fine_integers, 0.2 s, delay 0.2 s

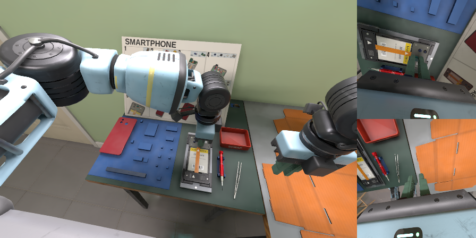R 393 -221 103, -2 0 -100, 0 -100 0, 15. L 490 -25 36, 0 0 -100, 100 -2 0, 10. Base. Head 9 49. Camera 222 12 443, 65 10 -75, 15 -99 0
39260,-22114,10258,31396,34,-316,1461,48985,-2509,3637,-22401,-22008,10,953,0,0,0,1521,8487

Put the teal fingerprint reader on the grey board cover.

39246,-22082,10251,31384,28,-307,1461,48948,-2491,3369,-22418,-22017,-3,746,-6,-1,0,1528,8481
